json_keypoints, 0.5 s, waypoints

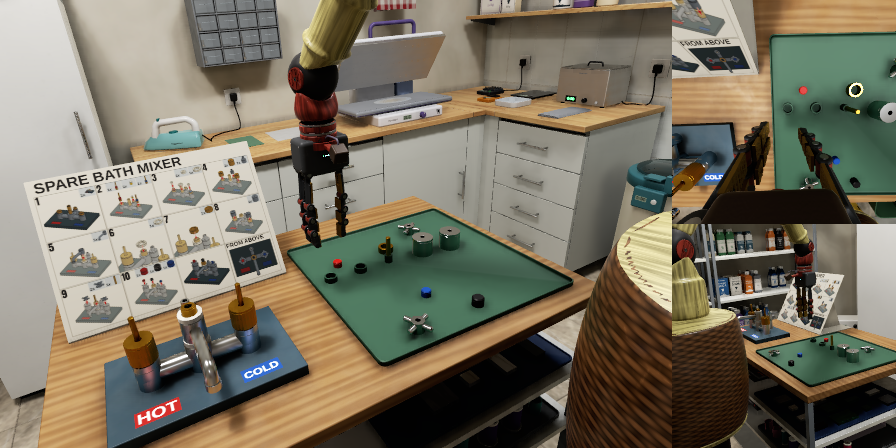R 621 178 133, -1 1 -100, -8 -100 -1, 46. Base. Camera -20 533 486, 78 -46 -42, -54 -84 -7
{"arm": {"points": [621.4, 176.9, 253.1, 623.3, 210.7, 133.3, 617.8, 145.0, 132.8]}, "base": [0.0, 0.0, 0.000]}

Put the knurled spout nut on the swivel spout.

{"arm": {"points": [666.7, 5.2, 187.2, 669.1, 38.1, 67.2, 663.6, -27.6, 67.2]}, "base": [0.1, 0.1, 0.000]}
